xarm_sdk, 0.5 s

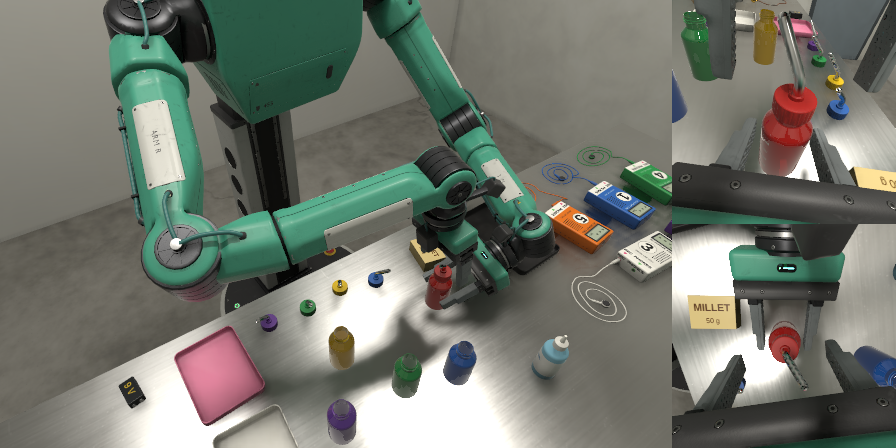R 554 14 122, 6 16 -99, 99 -13 4, 86. L 556 15 41, -29 -87 -40, -95 32 0, 58. Camera 834 -429 711, -57 42 -70, 61 79 -2
right.set_servo_cartesian([554.3, 14.2, 122.1, 178.0, -9.6, 83.1])
right.set_gripper_position(664)
left.set_servo_cartesian([555.7, 15.2, 41.3, 179.7, -66.2, -108.1])
left.set_gripper_position(448)

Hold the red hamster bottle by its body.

right.set_servo_cartesian([556.4, 19.0, 123.5, 180.0, -0.3, 83.8])
left.set_servo_cartesian([555.5, 15.1, 39.8, 179.7, -75.5, -107.7])
left.set_gripper_position(173)
